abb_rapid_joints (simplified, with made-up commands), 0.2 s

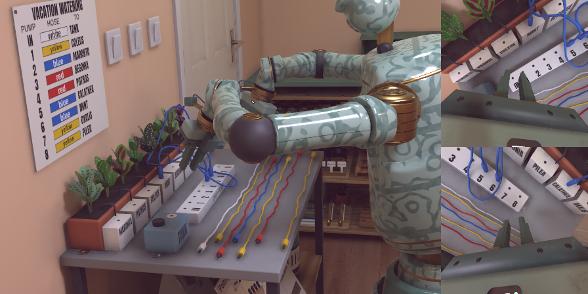R joints 102 49 -81 125 102 -103 -122, 525 -168 120, 40 9 -91, 71 -66 25, 19. L joints 106 42 -86 112 93 -92 -127, 596 145 138, 50 -12 -85, -65 -71 -28, 19. Torso joints 193. Base. Camera 106 1557 632, 26 -92 -29, -96 -26 -6
T_ROB_R: MoveAbsJ [101.6,48.6,-81.4,124.6,101.5,-102.7,-121.7], v10, fine, tool0;
T_ROB_R: g_MoveTo 19.5;
T_ROB_L: MoveAbsJ [106.0,42.2,-85.9,112.4,93.1,-92.1,-126.6], v10, fine, tool0;
T_ROB_L: g_MoveTo 19.5;
Set_torso [193.3];
Set_base [0.0,0.0,0.0];

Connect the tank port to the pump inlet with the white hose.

T_ROB_R: MoveAbsJ [106.1,46.4,-85.2,119.2,113.4,-112.0,-129.0], v150, fine, tool0;
T_ROB_L: MoveAbsJ [109.4,42.8,-88.7,110.7,103.8,-100.4,-135.5], v200, fine, tool0;
Set_base [0.2,0.0,0.0];
